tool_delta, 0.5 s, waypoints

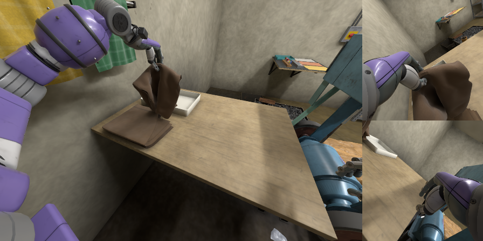R 412 297 143, 4 91 42, 8 -42 90, 24, tips 15 27 124, 21 66 125, 4 66 125, -13 67 122. L -102 136 553, 11 97 23, -41 26 -88, 4, tips 16 -43 121, 20 -63 125, 4 -63 125, -12 -59 122. Base. Head 31 37. Camera 424, 0 60 80, 100 0 0

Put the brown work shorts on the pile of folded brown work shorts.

R500500500500500500501t500500500m500501500 L578481501498500500496t503481490i500516494m500508497r500501499 B500500500 E499500
